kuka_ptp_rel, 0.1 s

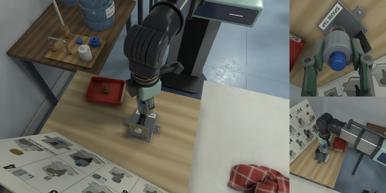R joints 10 93 69 69 0 -93 35, 638 -105 113, 0 0 -100, 71 70 0, 40. Torso joints 639. Camera 922 -32 617, -52 -13 -84, -28 96 2

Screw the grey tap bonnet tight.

PTP_REL {A1 -0.01, A2 -0.01, A3 0.0, A4 0.0, A5 -0.04, A6 0.02, A7 11.79}
GRIP(0.2)
